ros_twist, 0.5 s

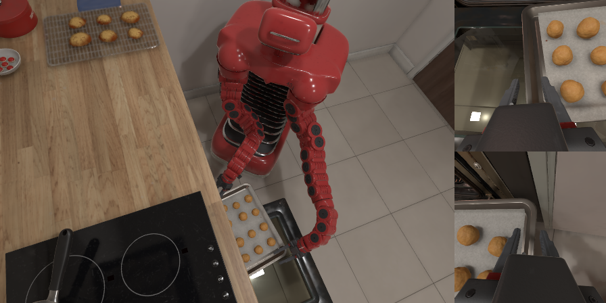R 576 -18 44, 58 -18 -79, -59 -76 -26, 34. L 707 396 44, 53 -42 -74, -61 -79 1, 39. Camera 933 91 1382, -42 -11 -90, -42 90 9

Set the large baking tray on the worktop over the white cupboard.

right_twist: {linear: {x: 0.005, y: 0.004, z: -0.024}, angular: {x: 0.00, y: 0.00, z: 0.00}}
right_gripper: {position: 0.034}
left_twist: {linear: {x: 0.001, y: 0.000, z: -0.025}, angular: {x: 0.00, y: 0.00, z: 0.00}}
left_gripper: {position: 0.039}
